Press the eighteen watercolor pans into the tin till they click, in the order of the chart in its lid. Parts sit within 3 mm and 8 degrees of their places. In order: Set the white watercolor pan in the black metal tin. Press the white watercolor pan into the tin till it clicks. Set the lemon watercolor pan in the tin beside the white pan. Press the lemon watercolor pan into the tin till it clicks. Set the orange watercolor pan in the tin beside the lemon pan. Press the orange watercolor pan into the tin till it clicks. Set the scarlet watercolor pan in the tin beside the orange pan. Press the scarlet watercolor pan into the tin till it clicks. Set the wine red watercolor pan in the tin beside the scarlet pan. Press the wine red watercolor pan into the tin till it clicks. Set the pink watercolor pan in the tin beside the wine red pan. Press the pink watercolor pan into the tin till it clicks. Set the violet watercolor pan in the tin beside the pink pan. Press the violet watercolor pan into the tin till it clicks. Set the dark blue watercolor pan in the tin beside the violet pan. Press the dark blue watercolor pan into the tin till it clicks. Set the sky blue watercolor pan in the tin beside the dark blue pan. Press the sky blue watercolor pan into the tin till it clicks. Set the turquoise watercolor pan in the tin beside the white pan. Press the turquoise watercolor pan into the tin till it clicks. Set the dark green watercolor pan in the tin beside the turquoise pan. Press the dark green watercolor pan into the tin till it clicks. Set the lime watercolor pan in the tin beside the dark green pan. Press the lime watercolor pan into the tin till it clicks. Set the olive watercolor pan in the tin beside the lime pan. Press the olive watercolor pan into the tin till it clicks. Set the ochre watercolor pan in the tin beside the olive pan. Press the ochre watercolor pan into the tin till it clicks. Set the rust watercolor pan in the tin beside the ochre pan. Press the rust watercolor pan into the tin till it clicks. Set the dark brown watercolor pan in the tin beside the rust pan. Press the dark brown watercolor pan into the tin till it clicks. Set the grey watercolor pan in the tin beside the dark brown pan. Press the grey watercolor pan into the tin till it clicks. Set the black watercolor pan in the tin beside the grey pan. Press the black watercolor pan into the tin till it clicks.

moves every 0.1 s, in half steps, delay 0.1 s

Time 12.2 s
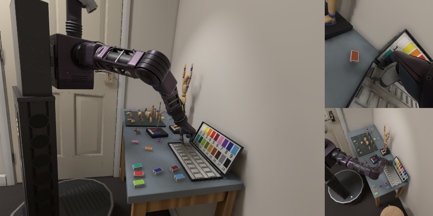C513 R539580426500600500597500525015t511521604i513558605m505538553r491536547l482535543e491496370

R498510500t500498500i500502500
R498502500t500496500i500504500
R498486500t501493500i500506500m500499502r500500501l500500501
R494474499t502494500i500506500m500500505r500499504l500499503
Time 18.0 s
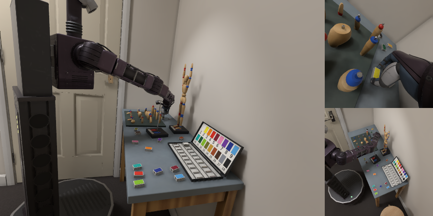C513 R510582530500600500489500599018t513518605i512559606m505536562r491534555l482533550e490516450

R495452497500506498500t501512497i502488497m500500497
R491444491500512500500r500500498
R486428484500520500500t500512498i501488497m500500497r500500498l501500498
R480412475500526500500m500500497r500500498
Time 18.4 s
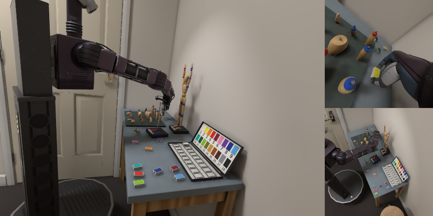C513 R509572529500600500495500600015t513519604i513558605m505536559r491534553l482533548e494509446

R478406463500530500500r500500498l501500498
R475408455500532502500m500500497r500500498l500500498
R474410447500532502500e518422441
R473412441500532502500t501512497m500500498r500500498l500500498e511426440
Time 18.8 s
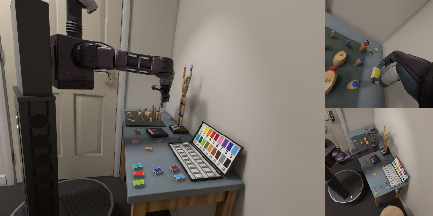C513 R505554521501600500515500599015t513519605i513558605m506536556r492534551l482533545e500493435

R473414437498532502500e507436436
R472414435498532502500m500501498r500501498l500501498e503450439
R473414437498532500500
R475418439498532500500
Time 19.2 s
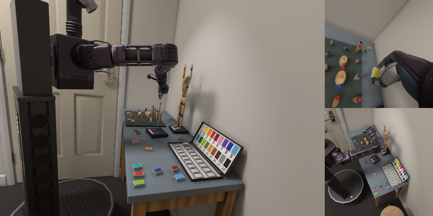C513 R501537508500600500536499593015t513520604i513558605m506537554r492535549l482534543e502480423

R479436455498524500500
R486456470498516500500r500501499l500501500
R492480487
hold
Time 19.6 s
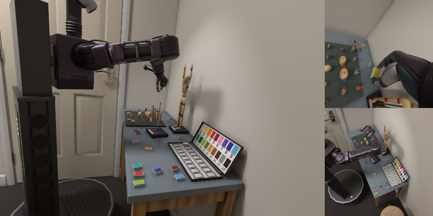C513 R498526500501600500550500587016t513520604i513558605m506537553r492535548l482535543e502474414

R498498500
hold
hold
B497498498
B490491491
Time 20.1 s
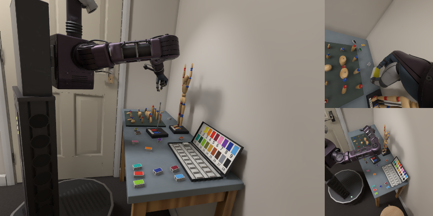C513 R498526499500600500550500586016t513520604i513558605m506537553r492536548l482535543e502473414

B480482481
B470473472
B462467465
B456462460
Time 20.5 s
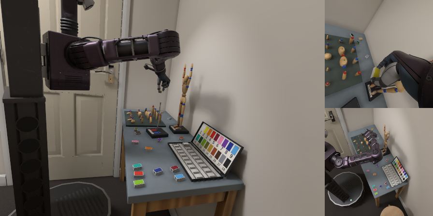C513 R501526480500600499555500583016t513520604i513558605m506537553r492536548l482535543e500473398

B452459456
B452459455
B456461458
R497500507500500500500 B460465462
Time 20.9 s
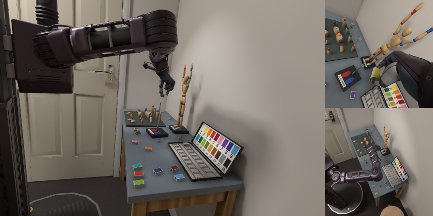C513 R505525438500600500566500575016t513520604i513558605m506537553r492536548l482535543e494473358

B468471470
B475478477
B486488487
hold
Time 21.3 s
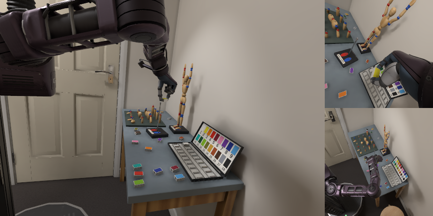C513 R504525410500600500572500570016t513520604i513558605m506537553r492536548l482535543e486473329

R501502510
hold
hold
hold
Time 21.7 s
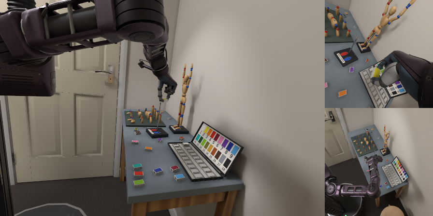C513 R505526411500600500572500570016t513520604i513558605m506537553r492536548l482535543e485473327

hold
hold
hold
R510516503500506500500
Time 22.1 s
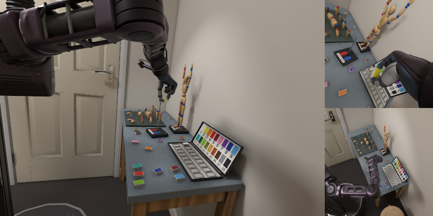C513 R505526410500600500572500570016t513520604i513558605m506537553r492536548l482535543e485473327

R525536504500514500500
R544562510500522500500
R554578512500528500500
R561588513500532500500
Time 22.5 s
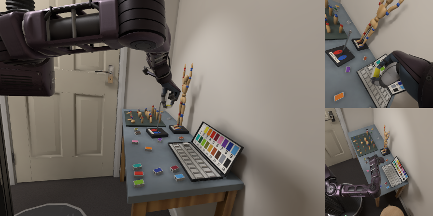C513 R511534412500600500579500562016t513520604i513558605m506537553r492536548l482535543e487477330

R562590511500532498500e513542547
R562588511500532498500
R563588513500532498500
R563588513500534498500
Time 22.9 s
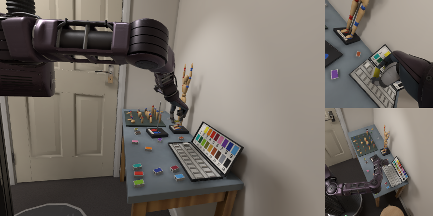C513 R524552414499600499590501543016t513520604i513558605m506537553r492536548l482535543e489485339

R563588513500534498500
R560584511502532498500
R554578510502528498500e492556570
R542560508500522498500
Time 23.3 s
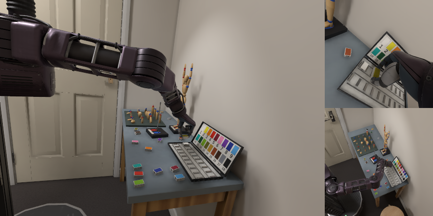C513 R536569417499600500598501522016t513520604i513558605m506537553r492536548l482535543e489498352

R527540506500514498500
R512528502
R502522502t500511497i502487497
R498512502
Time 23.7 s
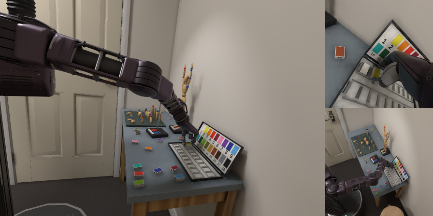C513 R541578418500600500599500514016t513520604i513558605m506537553r492536548l482535543e487505360

R498504500
R498500500500502500500
hold
hold
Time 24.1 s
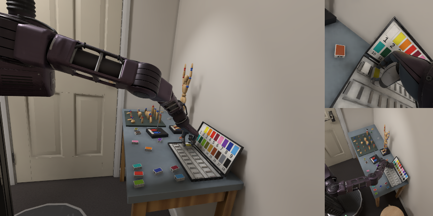C513 R541579418500600500599500513016t512519604i513557605m506537553r492536548l482535543e487506361

hold
hold
R501504504500508500500t500506499i500494499
R501510506500514500500t501500500i500499500
R501508506500512500500t500498500i500502500
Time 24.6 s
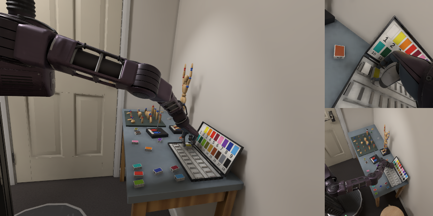C513 R541580418499600500600501510016t512519604i513558606m506537553r492536548l482535543e486507362

R498500502t500496500i501504500
R496486501t500494500i500507500m500499502r500500501l500500501
R492476499m500500505r500499504l501498504
R473478498t500498500m500499506r500499503l500499503
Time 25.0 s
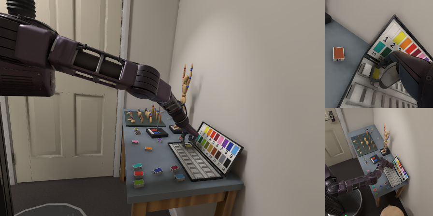C513 R541579419499600500600501506023t512514604i513563606m506537554r492536548l481535543e486507364

R455488498500500498500m500499506r500497504l501498505
R461500498m500500505r500498503
R478510501
R490524499r500500502
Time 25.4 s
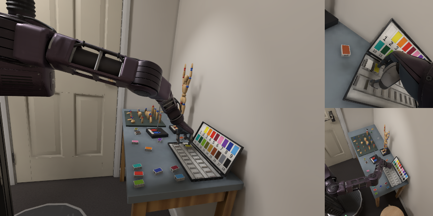C513 R535578418501600500600499506025t512513604i513565606m506536561r492533553l482533548e487505360

R490536501l500500501
R490546497l500500501e494522511
R492548497r500501501
R498518498i501497500
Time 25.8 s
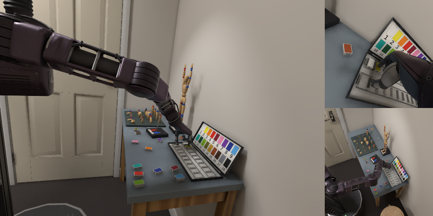C513 R534579418504600501600496506027t512513604i512568605m506537562r492533554l482533550e487506360

R500488498
R489476494497502510500i501495501r500500501
R468472488i501496501
R435482483500504502500i500499500e508478469
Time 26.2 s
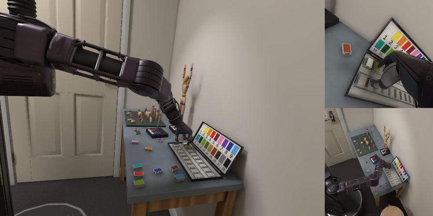C513 R533577418500600500600500505025t512513604i513565605m506537562r492534555l482533550e488504359

R416492476500504500500i500501500e507482463
R407498471500504500500e504486461
R403500470500504502500e503490465
R403500470498504502500e502484484
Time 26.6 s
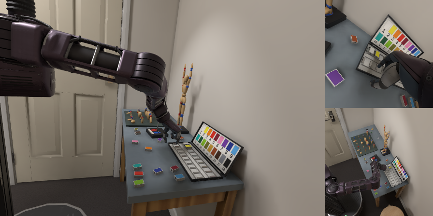C513 R517575412501600500600499503025t512513604i513565605m506537562r492534556l482533550e489501351

R405502469498504500500e502478498
R415506474500504500500e501474510
R426516478500504500500e501480520
R447518485498504502500e499486524
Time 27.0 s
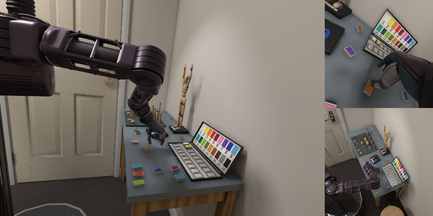C513 R499576406501600501600499500025t512513604i513565606m506537562r492534556l482533550e489497350

R466514491e498500516
R483508496
R492504497500500500500
hold
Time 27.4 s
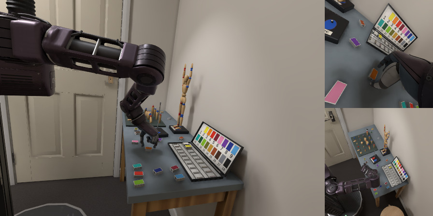C513 R494579404500600500600500499025t512513604i513565606m506537562r492534556l482533550e489496353

hold
hold
R498510502t500505500i500495500
R498520502
R498520502i500494500
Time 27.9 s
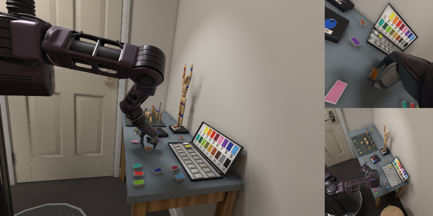C513 R493580404500600500600500499023t512515604i513563606m506537562r492534556l482533550e489496353

R498510502t500504500i500494500
Rt500504500i500494500
R498498500i500496500
R498484500i501495499
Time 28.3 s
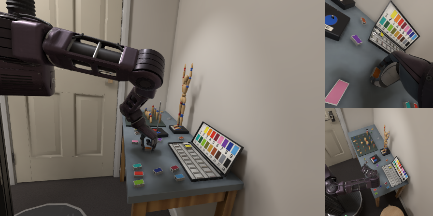C513 R494582404500600500600500499017t512518604i513558606m506537562r492534556l482533550e489498353

R502468500t501507498i501491497m500500498r500500498l500500499
R515462504500496500500t502512497i502487496m500500497l501500498
R533468505500490500500t501512497i501489497r500500497
R562480509500486500500t501513497i501489497m500500497l501500498e502472486
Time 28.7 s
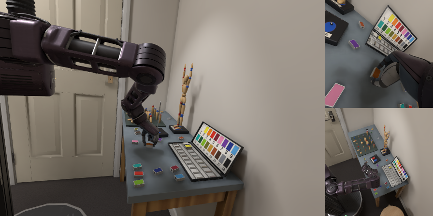C513 R496577405500600500600500501016t513518604i513556605m506537560r492534554l482533549e489495352

R585492512500486500500m500500497r500500498l500500498
R597498514500486500500r500500498l500500498
R599498514500486498500
R597498512500486498500m500500497r500500498l500500498
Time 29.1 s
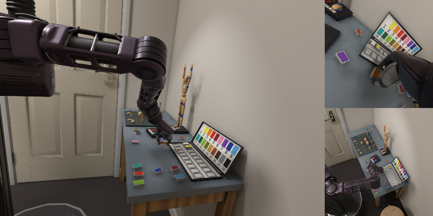C513 R513575407499600500599501510015t513519604i512556605m506537557r492533552l482533546e490492349

R597498512500486498500
R599498514500486500500r500500498l500501498e499534508
R595500513500486500500m500501498r500501498e498540512
R576506509500488498500
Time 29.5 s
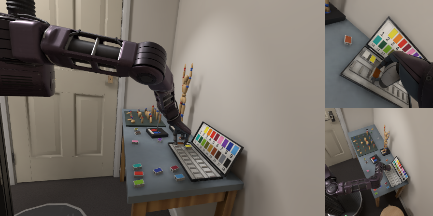C513 R532575410499600499598501520015t513519604i512556605m506537554r492533550l482533544e489495351

R554508508502488498500
R529516506502492498500
R514520502i502488497r499501499l500501499
R504516501
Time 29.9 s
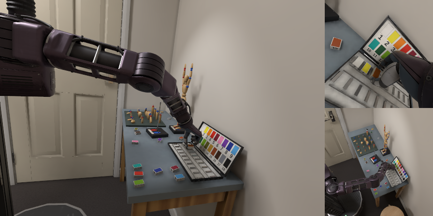C513 R543578412500600500596500526016t513519604i512556605m506538553r492534548l482534544e489500354

hold
hold
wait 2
Rt500512498r500501499
hold
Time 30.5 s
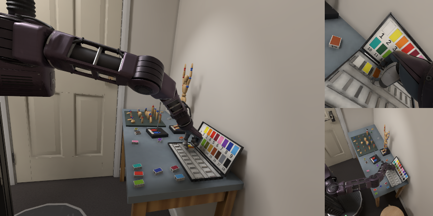C513 R543579412500600500596500527016t513519604i513557605m506538553r491535548l482535543e488502355

hold
R498506500500498500500t500506499i501494499
R498514502t501500500i500501500r500499500
R498512502500498500500t501498500i500502500
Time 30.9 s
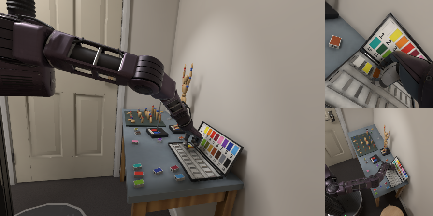C513 R543580412500600500596500527016t512519604i513557605m506538553r491536547l482535543e488502355

R498500502t501496500i500504500
R496486501t500494500i500507500m500499502r500500501l500500501
R492474499t500495500i500507500m500499505r500499503l501498502
R475476494t500498500i500504500m500498506r500499506l500498504
